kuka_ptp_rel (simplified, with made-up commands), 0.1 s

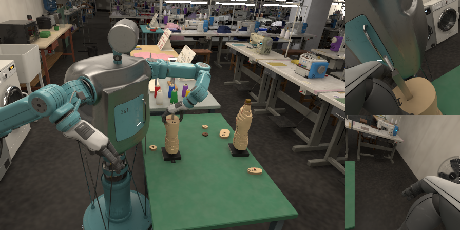R joints 139 94 -103 114 -81 76 -151, 418 -401 423, 0 31 -95, 100 0 0, 96, tips 15 -11 123, 21 103 125, 4 104 125. L joints 87 56 -90 126 121 -86 -62, 252 206 238, -22 22 -95, 71 70 0, 67, tips 14 -8 125, 21 -91 126, 5 -91 125. Torso joints 296. Base. Camera 881 -774 866, -48 75 -46, 83 56 4

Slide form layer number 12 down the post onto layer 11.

L: PTP_REL {A1 -0.01, A2 0.00, A3 0.00, A4 -0.07, A5 -0.01, A6 -0.03, A7 -0.07}
L: GRIP(55.9)
L: SET_thumb({thumb_x -1.0, thumb_y 11.1, thumb_z 1.0})
L: SET_index({index_x 0.5, index_y -8.5, index_z 0.0})
L: SET_middle({middle_x 0.0, middle_y -4.0, middle_z 0.0})
